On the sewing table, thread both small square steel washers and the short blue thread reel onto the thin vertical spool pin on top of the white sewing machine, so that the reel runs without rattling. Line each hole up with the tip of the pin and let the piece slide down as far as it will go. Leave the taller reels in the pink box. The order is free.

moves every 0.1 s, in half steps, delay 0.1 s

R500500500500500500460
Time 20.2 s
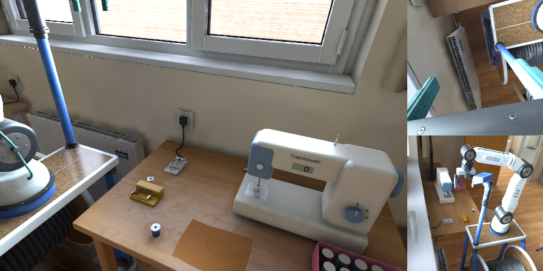C529 R410509466500600500462500408110

R508506496500500500460
R524518491500500500460
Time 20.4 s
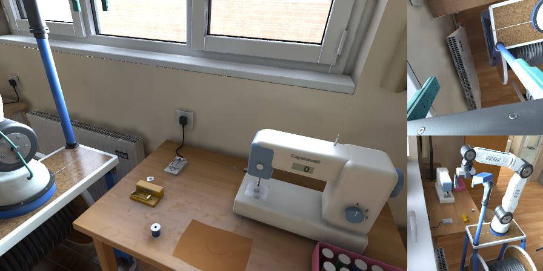C529 R410510466500600500462500408110

R539532484498506498500
R549544477494514494460
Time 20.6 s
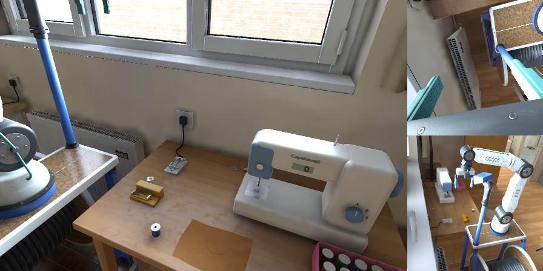C529 R413512465500600500461500408084

R559556471492518492466
R566568467492520492500
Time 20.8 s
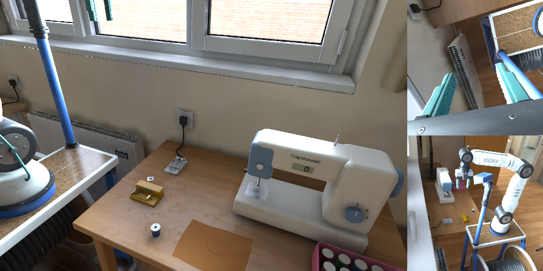C529 R419518462502600497456498410045

R566576465492520492500
R562582463492520490500
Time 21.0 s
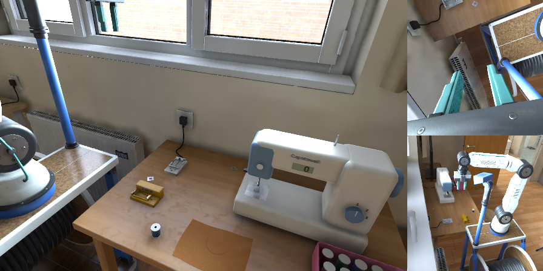C529 R427526458504600494449497414036

R558586463492520490500
R554588465492520492500
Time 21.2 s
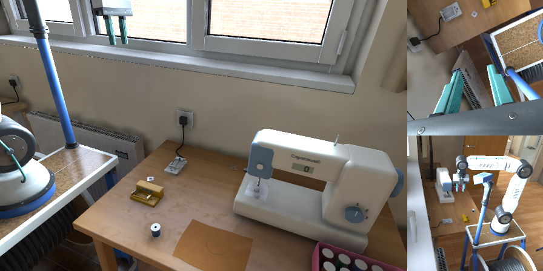C529 R433535454507599490442496419036

R548592467490520493500
R544594468490520491500
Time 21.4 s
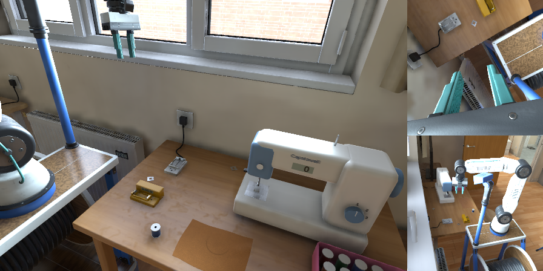C529 R439545450508599486436494423036

R540596468492520490500
R534596468492520492500
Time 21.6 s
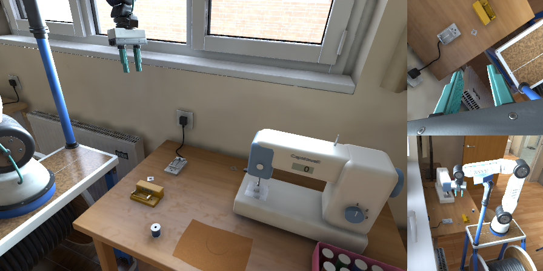C529 R444556447510598481430493429036

R531600470492520492500
R529600473492520490500
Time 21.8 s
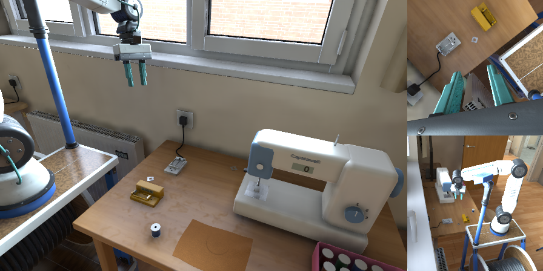C529 R448567443511597477424493435036

R525600473492520490500
R523602475492520492500
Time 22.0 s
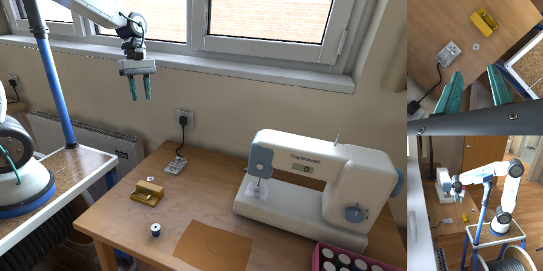C529 R451578440512596473419494441036

R519602475492520492500
R517602477492520492500
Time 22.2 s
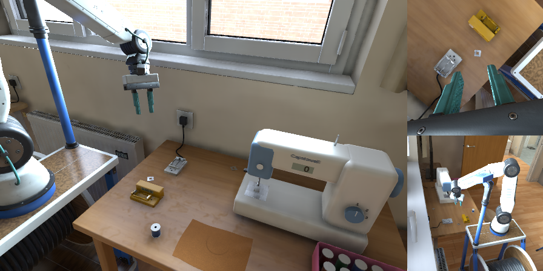C529 R453590437512594469415494448036

R513604477492520490500
R511604479492520490500
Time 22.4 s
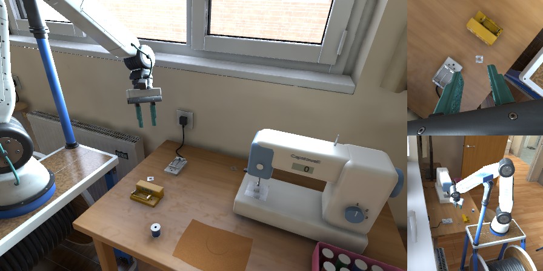C529 R455601434512593465411495455036

R507604482492520492500
R505606484492520492500
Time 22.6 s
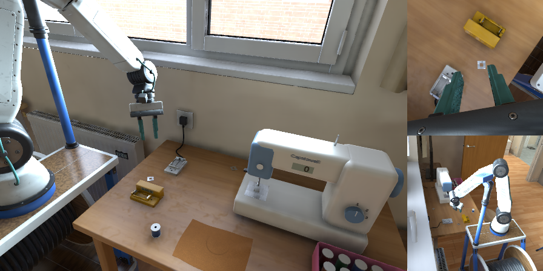C529 R456610433512591462408496461036

R503600486492520492500
R501594488494520492500
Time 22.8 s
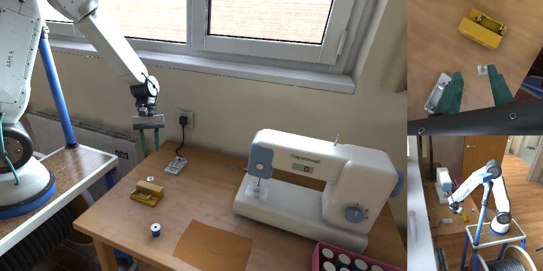C529 R456622431512590457405497468036

R501582490496514494500
R500566492
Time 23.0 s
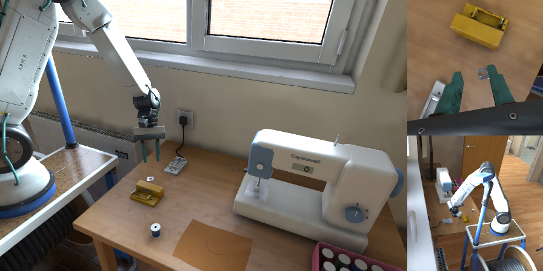C529 R456635429510588453403499477036

R500548496
R500532498
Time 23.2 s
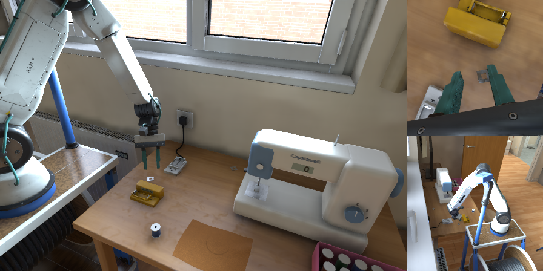C529 R456642428510587453402500478036

R498516500
R498506500
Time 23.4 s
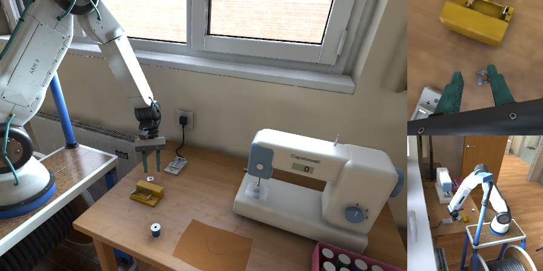C529 R456645428510588453402500478036

hold
hold
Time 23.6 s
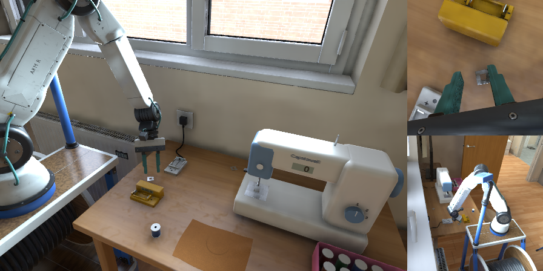C529 R456645428510588453402500478036

hold
R498502500
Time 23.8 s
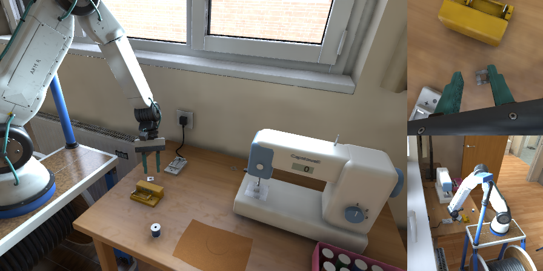C529 R456645428510588453402500478036

R496504500
R494506500
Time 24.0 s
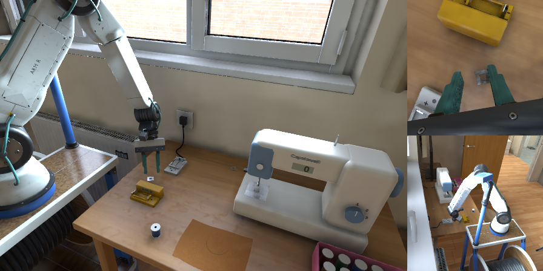C529 R456645428510588453402500478036

R494508500
R494508500500498500500
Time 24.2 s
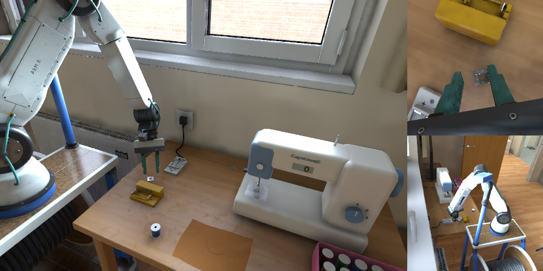C529 R455646428510588453402500478036

R494508500
R494510500
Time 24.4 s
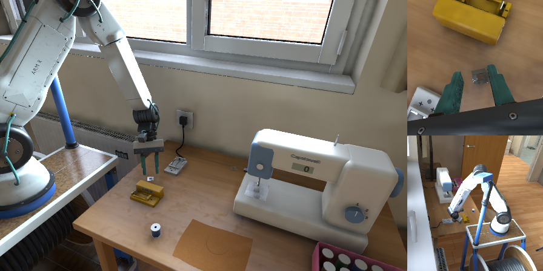C529 R455647428511588453403500477036

R496510500
R498510500
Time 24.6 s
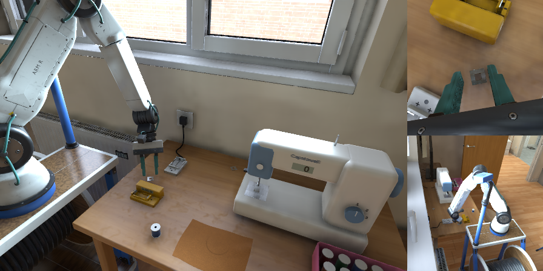C529 R454648428511588453403500477036

R500510500
R500508500
